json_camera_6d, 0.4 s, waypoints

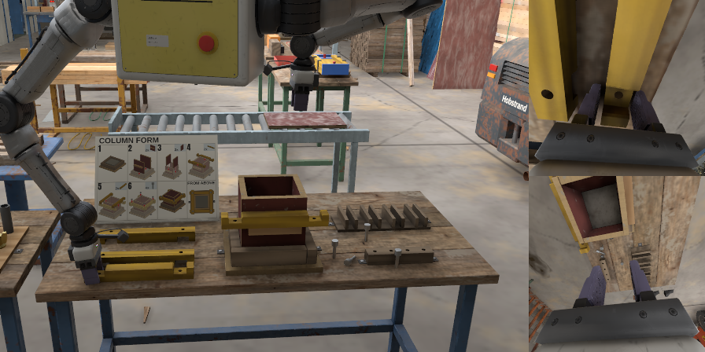R 101 -208 1604, -7 93 35, -10 -36 93, 40. L -473 273 1531, 12 92 37, 10 36 -93, 49. Camera 826, 2 -93 -36
{"right": {"position": [0.101, -0.208, 1.604], "rotation": [-0.993, -0.027, -0.114, -0.097, -0.357, 0.929], "gripper": 0.040}, "left": {"position": [-0.473, 0.273, 1.531], "rotation": [0.988, -0.145, 0.051, 0.101, 0.358, -0.928], "gripper": 0.049}}

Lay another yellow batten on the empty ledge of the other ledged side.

{"right": {"position": [0.101, -0.208, 1.604], "rotation": [-0.993, -0.027, -0.114, -0.097, -0.357, 0.929], "gripper": 0.040}, "left": {"position": [-0.473, 0.273, 1.531], "rotation": [0.988, -0.146, 0.052, 0.101, 0.356, -0.929], "gripper": 0.000}}
